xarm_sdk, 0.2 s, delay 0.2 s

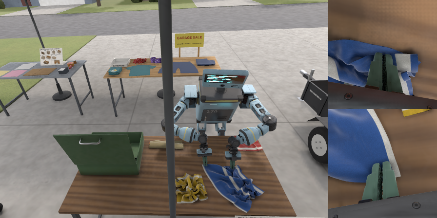R 539 -149 17, 50 9 -86, 10 -99 -5, 4. L 561 53 16, 32 1 -95, 1 100 2, 3. Base. Camera 1600 -369 1265, -83 -6 -56, -5 100 -5
right.set_servo_cartesian([538.7, -148.6, 16.9, -176.9, -30.2, 3.9])
right.set_gripper_position(30)
left.set_servo_cartesian([560.8, 52.8, 16.4, 179.1, 18.4, 179.3])
left.set_gripper_position(25)
base.move(0.0, 0.0, 0.0)

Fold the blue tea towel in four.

right.set_servo_cartesian([503.4, -172.1, 14.1, -177.0, -27.9, 4.0])
right.set_gripper_position(54)
left.set_servo_cartesian([519.2, 44.8, 14.4, 179.0, 18.2, 179.2])
left.set_gripper_position(51)
base.move(-0.2, 0.1, 0.0)
